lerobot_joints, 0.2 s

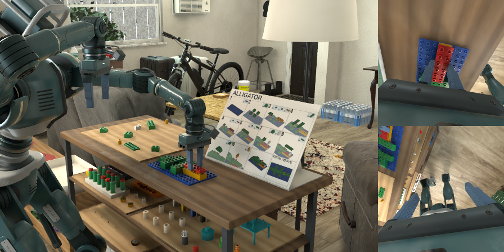R joints 124 39 -89 115 -56 98 -101, 331 -120 327, 0 0 -100, 0 -100 0, 110. L joints 86 14 -99 56 -88 79 1, 584 101 47, 0 0 -100, -66 -75 0, 31. Torso joints 385. Base. Camera 825 -1292 590, -18 95 -27, 98 18 -1
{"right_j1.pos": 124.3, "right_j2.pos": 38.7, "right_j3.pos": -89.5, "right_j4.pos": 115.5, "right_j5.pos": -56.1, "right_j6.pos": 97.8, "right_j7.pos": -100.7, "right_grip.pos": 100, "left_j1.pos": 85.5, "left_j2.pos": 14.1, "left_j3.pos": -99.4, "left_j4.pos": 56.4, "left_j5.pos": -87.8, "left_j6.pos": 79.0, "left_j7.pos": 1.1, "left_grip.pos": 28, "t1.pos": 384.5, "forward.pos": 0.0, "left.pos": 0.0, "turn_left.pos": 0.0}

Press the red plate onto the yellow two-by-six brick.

{"right_j1.pos": 124.3, "right_j2.pos": 38.7, "right_j3.pos": -89.5, "right_j4.pos": 115.4, "right_j5.pos": -56.1, "right_j6.pos": 97.8, "right_j7.pos": -100.8, "right_grip.pos": 100, "left_j1.pos": 85.0, "left_j2.pos": 14.3, "left_j3.pos": -99.6, "left_j4.pos": 56.7, "left_j5.pos": -88.0, "left_j6.pos": 78.5, "left_j7.pos": 1.3, "left_grip.pos": 0, "t1.pos": 384.5, "forward.pos": 0.0, "left.pos": -0.1, "turn_left.pos": 0.0}
